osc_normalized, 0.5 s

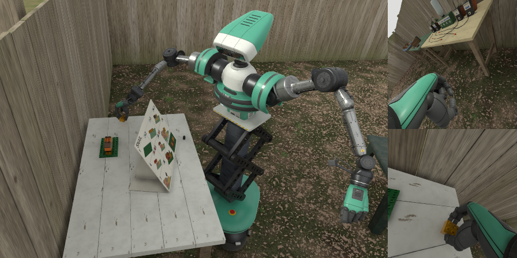R 459 -525 54, 1 0 -100, 47 -88 0, 26, tips 15 25 124, 24 66 125, 6 66 125, -9 40 59, -21 40 54. L 254 734 174, -1 0 -100, -90 -43 1, 0, tips 17 -37 106, 18 -57 108, 6 -43 74, -10 -40 66, -21 -39 59. Base. Camera 1157 872 1001, -57 -61 -55, -75 65 5

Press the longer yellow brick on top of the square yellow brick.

[0.630, 0.479, 0.134, -0.001, 0.007, 0.601, 0.78, 0.000, 0.000, 0.000, 0.000, 0.000, 0.000, 0.000, 0.000, 0.000, -0.005, 0.010, -0.011, -0.004, 0.010, -0.018, 0.000, 0.000, 0.000, 0.000, 0.000, 0.000, 0.99, 0.000, 0.000, 0.000, 0.000, 0.000, 0.000, 0.000, 0.000, 0.000, 0.000, 0.000, 0.000, 0.000, 0.000, 0.000, 0.000, 0.000, 0.000]
